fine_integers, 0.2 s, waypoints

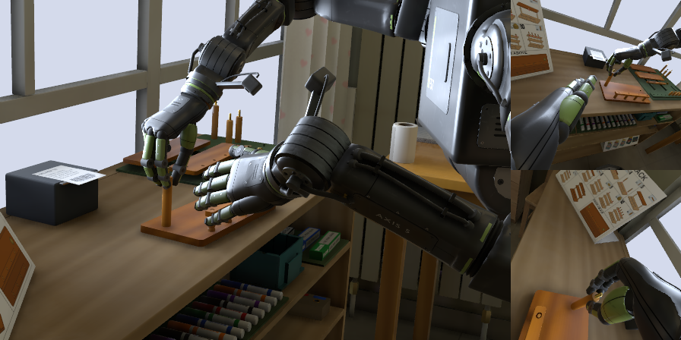R 510 -63 97, 4 3 -100, 73 68 5, 7, tips 14 36 124, 24 58 126, 6 59 126, -11 43 56, -22 42 50. L 337 203 157, -34 -75 -57, -93 37 7, 30, tips 56 -104 75, 26 -144 96, 5 -154 102, -17 -144 97, -39 -121 88. Base. Camera 372 1247 469, 0 -97 -26, -100 -1 6
50966,-6301,9722,12380,28600,718,727,1391,3606,12432,2405,5758,12565,623,5907,12553,-1051,4333,5551,-2185,4180,5043,33699,20317,15729,12899,-18340,5911,2980,5559,-10384,7452,2643,-14376,9641,477,-15353,10223,-1722,-14445,9716,-3935,-12061,8822,0,0,0

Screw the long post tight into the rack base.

50954,-6382,9616,15670,26881,673,0,1679,4616,12127,2240,5081,12323,586,5380,12305,-1032,4286,5560,-2124,4134,5080,33697,20259,15728,12901,-18342,5909,2946,5566,-10376,7502,2643,-14285,9687,484,-15362,10212,-1716,-14448,9711,-3986,-12297,8497,-6,3,1
